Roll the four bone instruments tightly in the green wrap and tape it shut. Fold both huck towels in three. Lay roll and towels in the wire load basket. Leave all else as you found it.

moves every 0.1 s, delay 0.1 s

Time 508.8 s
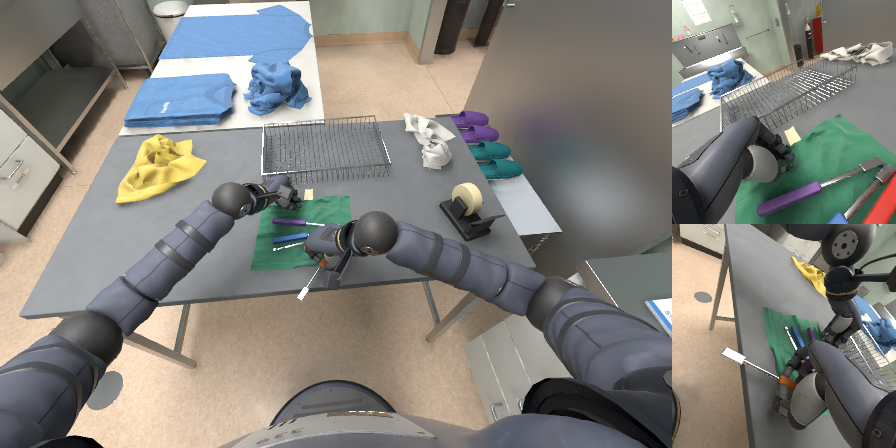C554 R493643330500600499417501556003t518533606i518558609m506545563r490543556l478542551e588607292 L474641372538592510493514401000t514458624i522451625m504451624r488454621l473452609e407608277 E494554

hold
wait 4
R500500500501500500500
hold
hold
hold
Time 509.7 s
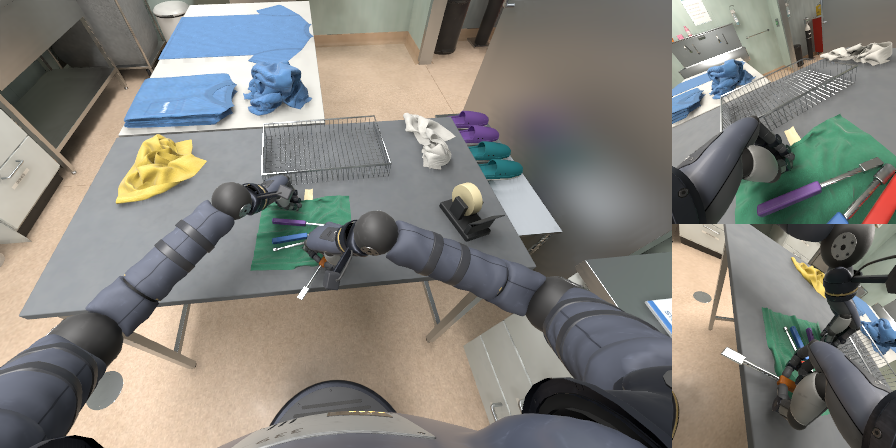C554 R493642330500600500417500556003t518533606i518558609m506545563r490543556l478542551e588607292 L474641372538592510493514401000t514458624i522451625m504451624r488454621l473452609e407608277 E494554

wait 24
L496495497500500499500
L491487493t502496498i499503499m500497501r499495501l498495501
L484481488500498499500t501511501i501488502m499485502r499482502l497485502
L477482482499496499500t501524501i500477501m499476502r498473500l499473500
L472485479499495498500t500525501i500478500m501481500r501479500l501475499
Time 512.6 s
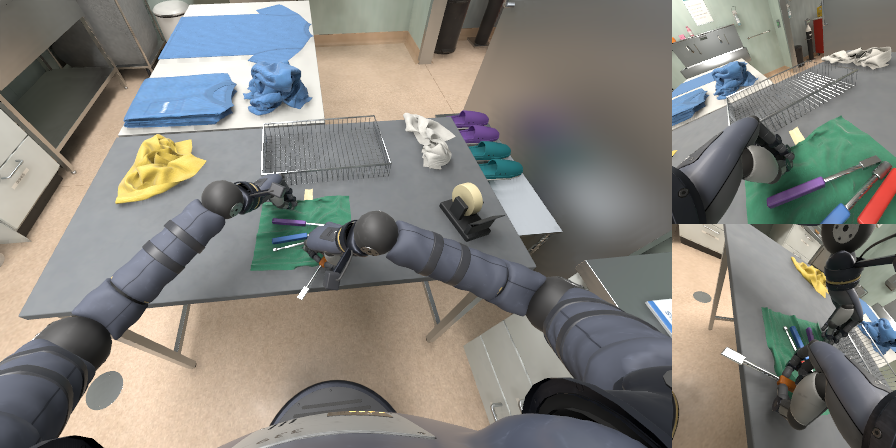C554 R493642330500600500417500556003t518533606i518558609m506545563r490543556l478542551e588607292 L469636368538592511495514401003t515462624i522445626m503443626r486443623l470442611e401606272 E494554

L470488477499495498500t500516500i499484499m501487499r502491499l502485498
L470490476498495499500i499492499m501493499r501493499l502493499
L471490476498494499500r500495499
L473491478499495499500
L476492480499496499500i500499500m500499500
